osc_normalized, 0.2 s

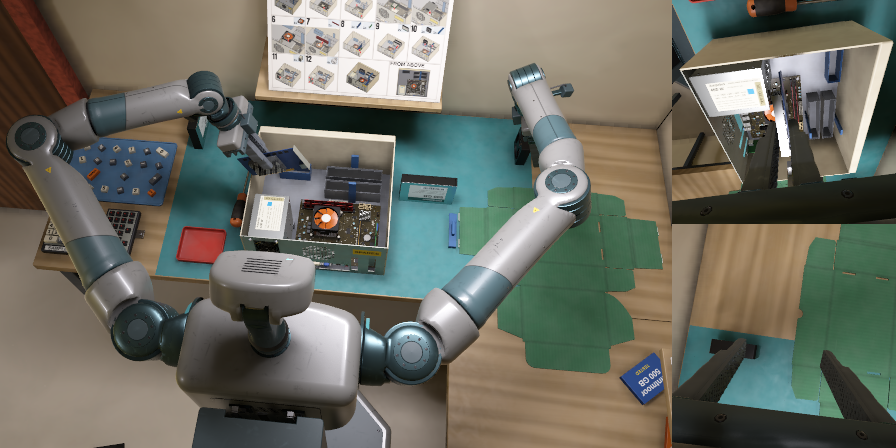R 730 -565 1019, 0 -34 -94, -100 0 0, 96. L 553 106 1128, -1 -39 -92, 100 2 -2, 13. Base. Camera -242 -152 2401, 45 5 -89, 10 -100 -1

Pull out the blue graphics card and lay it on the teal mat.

[-0.001, 0.002, 0.001, 0.000, 0.000, 0.000, -0.50, 0.148, 0.242, -0.069, -0.092, 0.153, 0.344, 1.00, 0.000, 0.000, 0.000]
